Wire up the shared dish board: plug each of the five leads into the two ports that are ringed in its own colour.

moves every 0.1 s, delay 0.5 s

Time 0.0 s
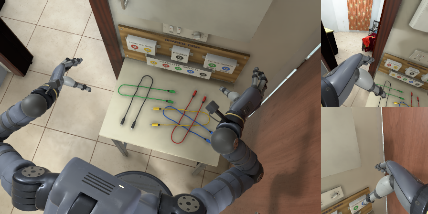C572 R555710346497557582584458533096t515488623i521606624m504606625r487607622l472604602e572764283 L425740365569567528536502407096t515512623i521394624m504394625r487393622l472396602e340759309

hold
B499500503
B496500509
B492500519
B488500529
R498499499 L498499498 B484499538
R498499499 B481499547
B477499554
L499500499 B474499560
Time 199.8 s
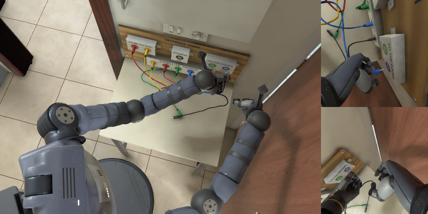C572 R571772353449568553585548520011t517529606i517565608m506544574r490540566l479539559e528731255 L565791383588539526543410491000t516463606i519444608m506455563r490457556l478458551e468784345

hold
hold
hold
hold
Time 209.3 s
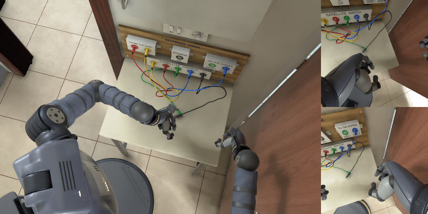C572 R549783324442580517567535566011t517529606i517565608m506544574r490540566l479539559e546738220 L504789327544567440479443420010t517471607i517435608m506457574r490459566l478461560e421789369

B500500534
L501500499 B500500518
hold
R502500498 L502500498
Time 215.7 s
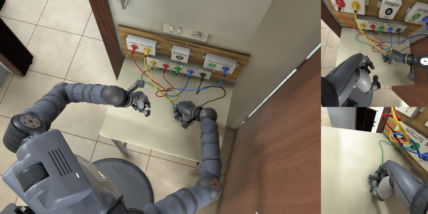C572 R515840355476596485447500585000t517537604i519556607m507544570r491540562l479539556e536770269 L483789347558567454501443418010t517471607i517435608m506457574r490459566l478461560e392789366

hold
hold
Ri507471475m500501498r500501498l500501499
hold
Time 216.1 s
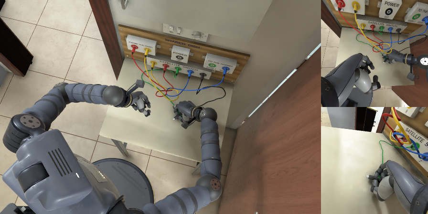C572 R515840355476596485447500585000t516539604i518557608m507544567r491540559l479540554e536770269 L483789347558567454501443418010t517471607i517435608m506457574r490459566l478461560e392789366

hold
R500493497499503501500 L501502499501501500500
R501487495498506502500r500502499l500501499 L502504497503503500500
R504485493497509504500 L502506496503503500500
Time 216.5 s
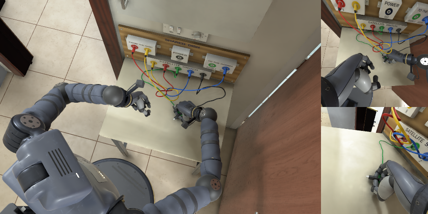C572 R515840355476596485447500585000t516539603i519558608m507545563r490542557l478541552e536770269 L483789347558567454501443418010t517471607i517435608m506457574r490459566l478461560e392789366

R504486492495512505500 L502506496503503500500
R506488492494515506500 L503508496504504499500
R506489492494516506500 L503509495506506499500
R507491492494516506500e509491485 L504511495506506500500
R507491492494516506500 L505511495506506500500
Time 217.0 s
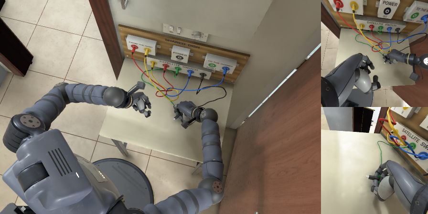C572 R515836354472595484454501589000t516539603i519558608m507545563r490543556l478542551e539769265 L484791346557568454498445416010t517471607i517435608m506457574r490459566l478461560e392789366

R508492492493517507500 L505512495506506499500
R508493492493517507500 L506512495507507499500
R508493492494516506500 L506513495507507499500
R508493493494516506500 L507513495507507500500
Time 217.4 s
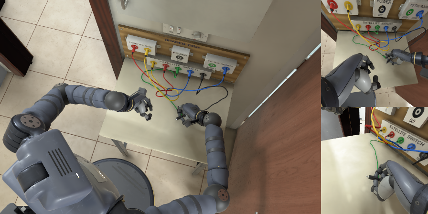C572 R517831350460590484475506597000t516539603i519558608m507545563r490544556l478542551e543766259 L485795344554571455492452413010t517471607i517435608m506457574r490459566l478461560e391789365

R509493492494516506500 L507514495507506500500
R509493492494516506500 L508514495507507499500
R509494492493516506500 L508514496506507499500
R509494492493516506500 L508514497506507499500
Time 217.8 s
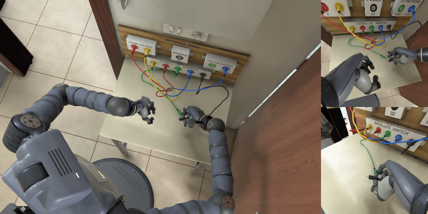C572 R520827347448584487498514599000t516539603i519558608m507545563r490544555l478542551e546763253 L488800342550575457482461410010t517471607i517435608m506457574r490459566l478461560e391790365

R510493493494517506500e506489488 L509515498507506500500
R511493493494517506500 L509515498507506500500
R511493492494516506500 L511515499507507499500e503498502
R511493493494516506500 L511516500507507499500
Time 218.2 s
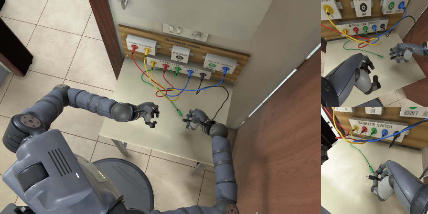C572 R524824344438578493520524595000t516539603i519558608m507545563r490544555l478542551e548760247 L491806340546579460473470409010t517471607i517435608m506457574r490459566l478461560e391790364

R512493493493516506500 L511516502507507499500
R513493493493516506500 L512517502507507499500
R513493493494516506500 L513517504507506500500
R514492493494517507500 L514517507506506500500
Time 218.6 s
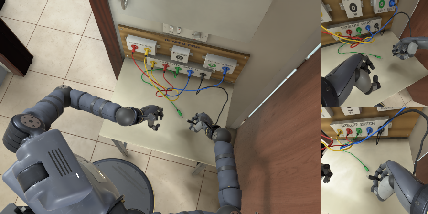C572 R528821341431572503540535585000t516539603i519558608m507545563r490544555l478542551e550756241 L495813339543583464463479409010t517471607i517435608m506457574r490459566l478461560e393791364

R515492493494517507500 L515517509506506499500
R516491493494516506500 L515518511506506499500
R517491494493516506500 L513516512505505499500
R519490494493516506500 L512512513504504499500e506496504
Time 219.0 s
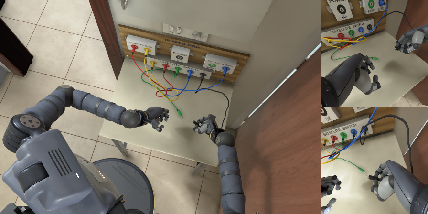C572 R533818338426566513555547569000t516539603i519558608m507545563r490544555l478542551e551753237 L500821341540586468454489412010t517471607i517435608m506457574r490459566l478461560e395791363

R522489494494516506500 L510510514503503500500e506495504
R525487495494516506500 L509509514502502500500e505496503
R531484496494516506500 L507506511
R535483497494515506500 L504504509
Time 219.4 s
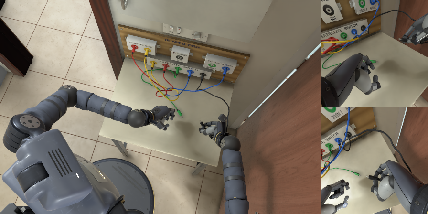C572 R541814336425560527565560546000t516539603i519558608m507545563r490544555l478542551e552750233 L507829346538588472446497416010t517471607i517435608m506457574r490459566l478461560e397790363

R536482499495512504500e502490505 L503502508501500500500
R533484501497508503500e502490508 L502502507
R525488502498504502500 L501502505
R517492502 L501501503
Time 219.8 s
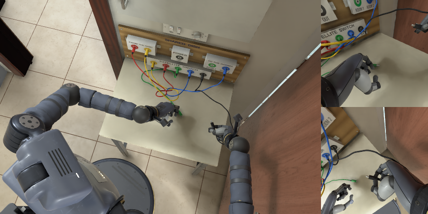C572 R553808334428557540568569525000t516539603i519558608m507545563r490544555l478542551e553746231 L510832351537589474444499417010t517471607i517435608m506457574r490459566l478461560e400788365

R509495501500501500500 L501500502
R505497500 L500500502
R503499500 L500500501
hold
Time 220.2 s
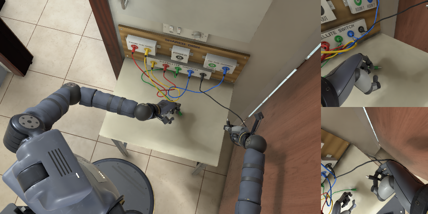C572 R565802335430556545567573515000t516539603i519558608m507545563r490544555l478542551e554743234 L511833354537589474444500417010t517471607i517435608m506457574r490459566l478461560e400788365

hold
hold
L503501504
L506504508
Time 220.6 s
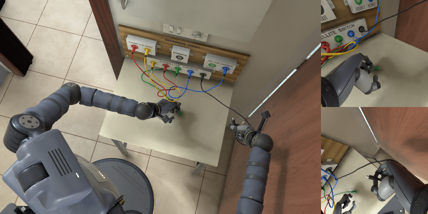C572 R568801335430555545567573514000t516539603i519558608m507545563r490544555l478542551e554743236 L511833355537589474444500417010t517471607i517435608m506457574r490459566l478461560e400788365

L509507511500499500500
L510509512500498500500
L509511510500498499500
L505512507
L502510504
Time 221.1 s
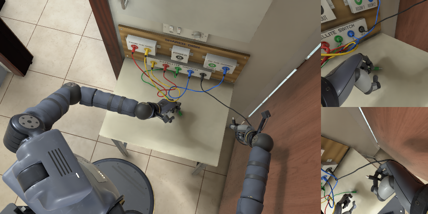C572 R568801335430556545567573514000t516539603i519558608m507545563r490544555l478542551e554743236 L512834356537589474444500417010t517471607i517435608m506457574r490459566l478461560e401787365

L501507502
hold
L500501500
hold
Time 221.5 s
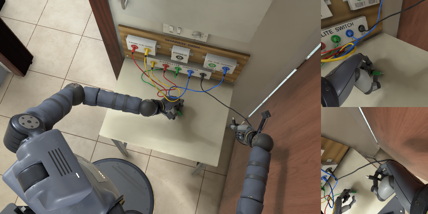C572 R568801335430556545567573514000t516539603i519558608m507545563r490544555l478542551e554743236 L516838360538589475445500416010t517471607i517435608m506457574r490459566l478461560e404788364

hold
hold
Lt500495500i500505500
hold
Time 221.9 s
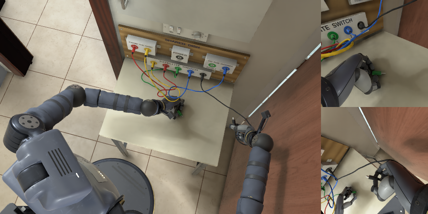C572 R568801335430556545567573514000t516539603i519558608m507545563r490544555l478542551e554743236 L517840361539589475445500416010t517471607i517435608m506457574r490459566l478461560e405789363

Li501505500
Li501505500
Li500503500
Lt501490494i502512493m500500499r500500498l501500499
Lt503477485i505522484m500500497r500500497l501500497
Lt505470477i507527477m500500497r500500497
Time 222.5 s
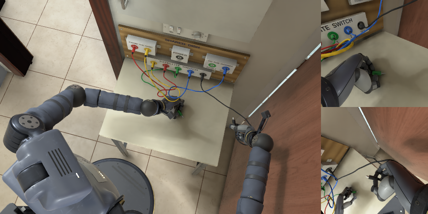C572 R568801335430556545567573514000t516539603i519558608m507545563r490544555l478542551e554743236 L517840361539589475445500416004t517467607i518439608m506457574r490459566l478461560e405789363

Lt504473480i506525480m500500497r500500497l501500497
Lt503476483i505523483m500500497r500500497
Lt502480487i505520486m500500497r500500497l500500498
Lt501485490i503517489m500500497r500500497l500500498
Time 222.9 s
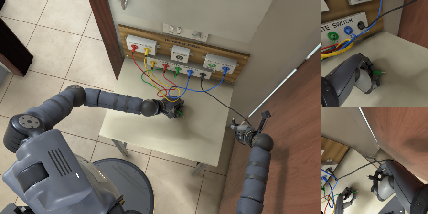C572 R568801335430556545567573514000t516539603i519558608m507545563r490544555l478542551e554743236 L517841361539589475445500416000t518465606i519443607m506457573r490459565l479461559e405789363

Lt501488492i503515491m500500497l500500498
Lt501487492m500500497r500499497l500499498
hold
Lm500499497r500499498l500499498
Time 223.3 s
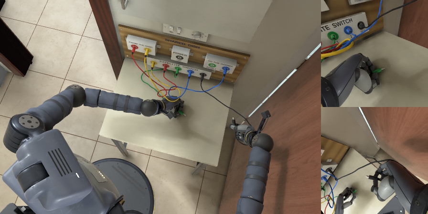C572 R568801335430556545567573514000t516539603i519558608m507545563r490544555l478542551e554743236 L517841361539589475445500416000t519463606i519443607m507457568r490460561l479461555e405789363

hold
Li503514492r499499499l500499499
hold
hold
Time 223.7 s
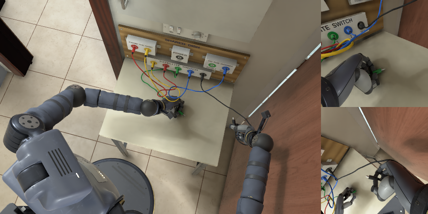C572 R568801335430556545567573514000t516539603i519558608m507545563r490544555l478542551e554743236 L517841361539589475445500416000t518464606i519443607m507456565r490459558l479460553e405789363

hold
hold
L499496491e501500500
L498491481499499500500e500502498
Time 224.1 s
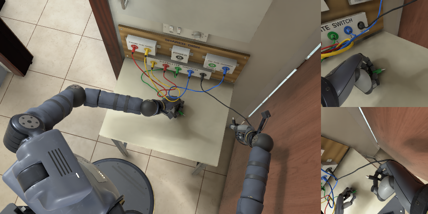C572 R568801335430556545567573514000t516539603i519558608m507545563r490544555l478542551e554743236 L517841361539589475445500416000t518464606i519443607m507456563r490458557l478459551e405789363

L497486474497495498500e498507493
L497484472494491495500e496512487
L497482474492488493500e495515484
L497481477491486492500e496515483
L498479480491486492500t501485491i503515490m500499500r500499499
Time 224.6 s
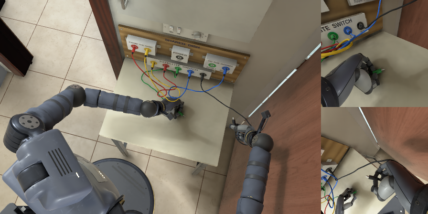C572 R568801335430556545567573514000t516539603i519558608m507545563r490544555l478542551e554743236 L516838356539588475447500415000t518464606i519443607m507456563r490458557l478459551e404789363

L500477483490486492500t501486492i503514492
L501474487490486492500
L502473490490487492500i503514491
L503473494489487492500e505505487
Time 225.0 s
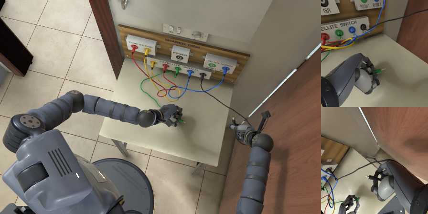C572 R568801335430556545567573514000t516539603i519558608m507545563r490544555l478542551e554743236 L515830345553581474463494407000t518464606i519443607m507455563r490458557l478459551e403795357

L503473496489487492500e507504488
L504473498489487493500e509504487
L504472499489487493500e511504487
L504472500488487493500
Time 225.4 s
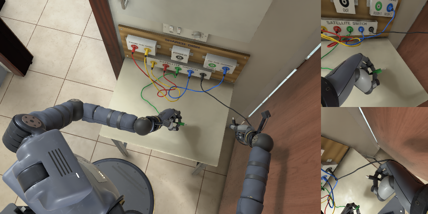C572 R568801335430556545567573514000t516539603i519558608m507545563r490544555l478542551e554743236 L517818340567569474481483403000t518464606i519443608m507455563r490457556l478459551e403799349

L504473500488488493500
L506473501488488493500
L508473503488487493500
L510475506488487493500e518496493
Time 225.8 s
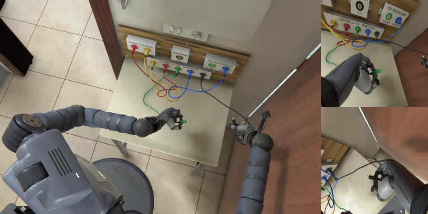C572 R568801335430556545567573514000t516539603i519558608m507545563r490544555l478542551e554743236 L518807340578559477495470405000t518464606i519443607m507455563r490457556l478459551e407801344

L511478509487488493500e518490507
L513481513487488494500e518485516
L515484516487488494500e517483519
L517488517487489494500e515482519
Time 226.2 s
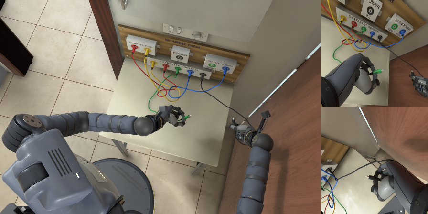C572 R568801335430556545567573514000t516539603i519558608m507545563r490544555l478542551e554743236 L521795341587547483508453412000t518464606i519443607m507455563r490457556l478459551e413802337

L518492519486489494500e514484516
L518496520486489494500e513486511
L518498521486489495500e512485511
L517499521486489495500e511483514
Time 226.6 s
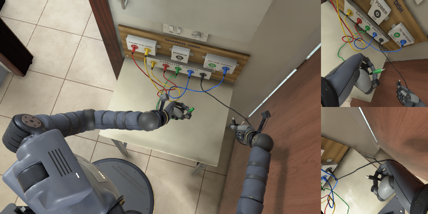C572 R568801335430556545567573514000t516539603i519558608m507545563r490544555l478542551e554743236 L527787346593535492518436425000t518464606i519443607m507455563r490457556l478459551e421796342

L517499522486489495500t501485491i503515490e512487507
L516500523486489496500e515494493
L516501522485489496500t501486492i503514491e517498482
L515503523485489496500t502485491i503515490e518499479
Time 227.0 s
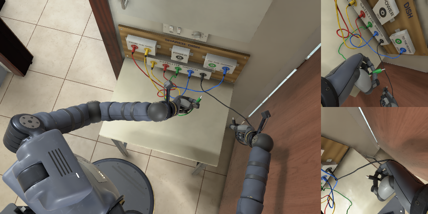C572 R568801335430556545567573514000t516539603i519558608m507545563r490544555l478542551e554743236 L535784355596527501523421444000t518464606i519443607m507455563r490457556l478459551e426790348

L513505524485489496500t502482488i504518487e518497481
L512506524485490496500t503479486i505520485e518494483
L511506524486490497500t503476483i506523482e517491487
L509508525489492498500t503474480i506525479e514488495
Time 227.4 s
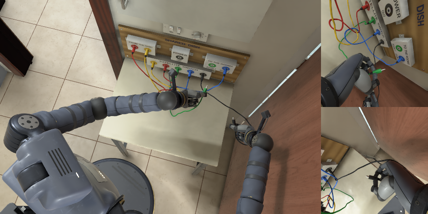C572 R568801335430556545567573514000t516539603i519558608m507545563r490544555l478542551e554743236 L542784365597522512524409466000t518464606i519443608m507455563r490457556l478459551e433786346

L508509525492494498500t504471477i507527476e510487504
L506507521496497499500t503475481i506524480m500500499l500499499e505489508
L503505515t503477484i506523482e502493509
L501503509e500496507
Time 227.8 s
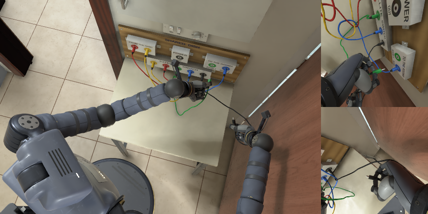C572 R568801335430556545567573514000t516539603i519558608m507545563r490544555l478542551e554743236 L548786376595520522523403491000t518464606i519443607m507455563r490457556l478459551e440783339

L501502504t502481487i505520486m500500499r500499499l500500499e499498505
L501500501t501485490i504516489r500499498
L500500501t501487492i503514491r500499499
Lm500500501l501500501
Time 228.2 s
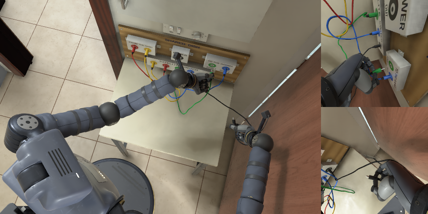C572 R568801335430556545567573514000t516539603i519558608m507545563r490544555l478542551e554743236 L551790385594521526521402500000t519464606i519443607m507455562r490457556l478458550e443779342

hold
hold
Lr500501501
hold
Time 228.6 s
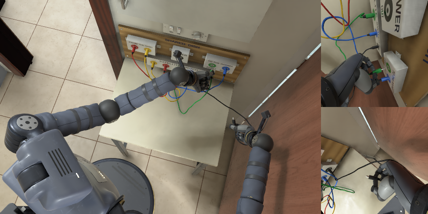C572 R568801335430556545567573514000t516539603i519558608m507545563r490544555l478542551e554743236 L551790386594521526522402499000t519464606i519443607m507455561r490456554l478458549e443778343

L500499500
L499499501501502499500
L498499503501504499500e494500509
L498499506501504499500
L500499508e496495512
L501500506e498495510
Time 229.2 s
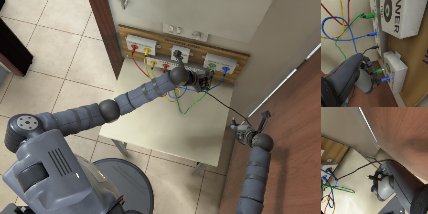C572 R568801335430556545567573514000t516539603i519558608m507545563r490544555l478542551e554743236 L551790387595521525521402499000t519465606i519444607m507455562r490457556l478458551e443778343

L501499505e498495509
Le498496507
L500499502t501483490i503517488
Lt502480488i504519486
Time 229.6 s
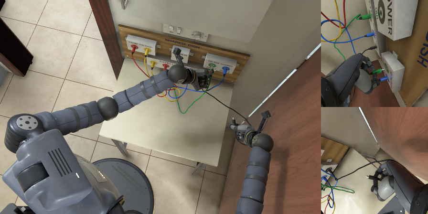C572 R568801335430556545567573514000t516539603i519558608m507545563r490544555l478542551e554743236 L551790388596519522520402497000t519465606i519444607m507455562r490457556l478458551e441778347

L500499501t503477485i505522483
Lt503475482i505524480
Lt504473479i507526477
L499499501t504472478i507527476
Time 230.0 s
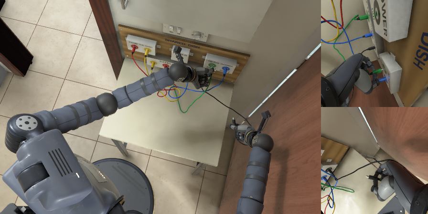C572 R568801335430556545567573514000t516539603i519558608m507545563r490544555l478542551e554743236 L551790390596519522520402497000t519464605i519443607m507455562r490457556l478458551e440776350

L497498502
L495498503500500501500
L497498505499498501500
L499498506498495501500e507497495
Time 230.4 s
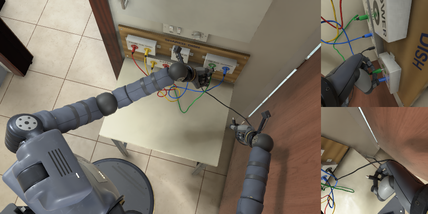C572 R568801335430556545567573514000t516539603i519558608m507545563r490544555l478542551e554743236 L551790390596519522520402497000t518464605i519443607m507455562r490457556l478458551e440776350

L500498507497494501500t505471477i508530475e510497491
L500499506497494502500e511496490
L499499508497495502500e509493494
L500500509496497501500
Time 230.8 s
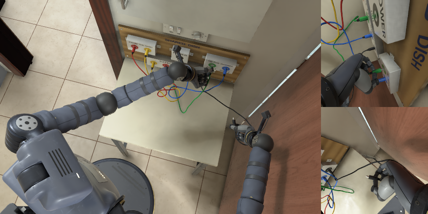C572 R568801335430555545567573514000t516539603i519558608m507545563r490544555l478542551e554743236 L550789390595520522521402498000t518463605i518442608m507455562r490457556l478458551e440776350

L500501511
L500501512499499501500
L501501513
L501501512e500493509
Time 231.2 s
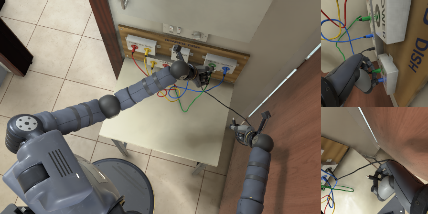C572 R568801335430555545567573514000t516539603i519558608m507545563r490544555l478542551e554743236 L551789392593523528523403504000t517461605i518441608m507455562r490457556l478458551e444774346

L502502514e499492510
L503502515e501490508
hold
L501503510
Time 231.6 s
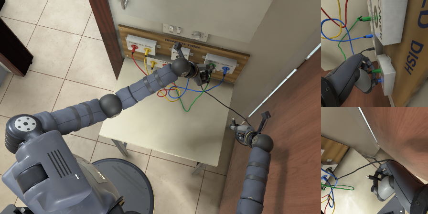C572 R568801335430555545567573514000t516539603i519558608m507545563r490544555l478542551e554743236 L551789393593525528524403507000t515460605i518440608m507455562r490457556l478458551e445772347

L500503508t509475480i508533474
L500503506
L499502503e501503495
L499502503
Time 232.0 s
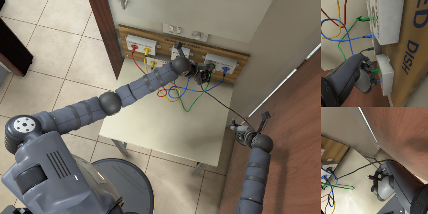C572 R568800334430555545567573514000t516539603i519558608m507545563r490544555l478542551e554743236 L552788394593525528524403507000t513459603i518439608m507455562r490457556l478458551e445770349

L499502503
hold
hold
L498502502t508477482i507531477m500501501r500500501l500501501
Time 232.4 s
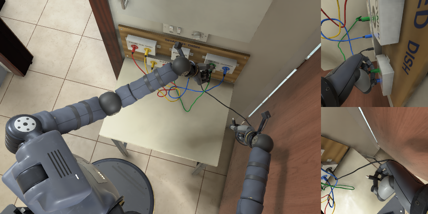C572 R568801335430555545567573514000t516539603i519558608m507545563r490544555l478542551e554743236 L551789394593524528523403507000t513459604i518439608m507455562r490457556l478458551e445771348

L498502500t506488493i504519489m500501505r500502503l500500503
L498502500t504504501i500502498m500501507r500501505l501502506
R499498500 L498501500t503511503i499495499m500502508r500502505l501502507
R494492501 Lt503511503i499493499r500501504
R487483503 L498500499t501509501i499494500m500501504r500500502l500501503
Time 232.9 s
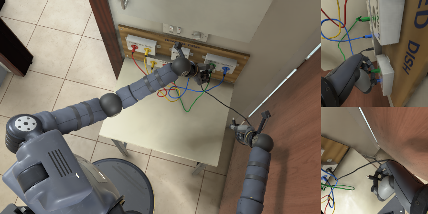C572 R568801335430555545567573514000t516539603i519558608m507545563r490544555l478542551e554743236 L551789394593524528524403506000t514460604i518439608m507455562r490457556l478458551e445772347

R479474506499503498500 L492497494t501502499i500498500m500499503r500500502e497509494
R471469509499505497500 L484493490t500499499r500500502e493516491
R463469514498507497500 L474488486501503501500r500500502e484520498
R458472518498509496500 L464485484502506503500r500500502e476521508
